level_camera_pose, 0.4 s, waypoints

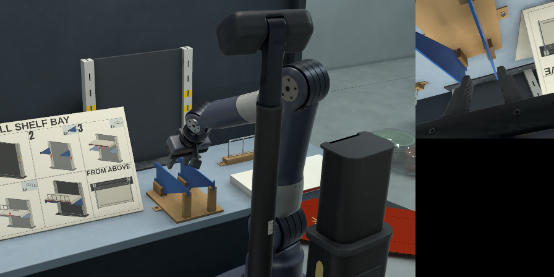R -66 784 1710, -30 80 52, -87 0 -49, 39. Camera 923, 1 38 92, 100 -2 0
R484696677470580552413500451039

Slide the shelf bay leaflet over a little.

R482696679466580550417500444036
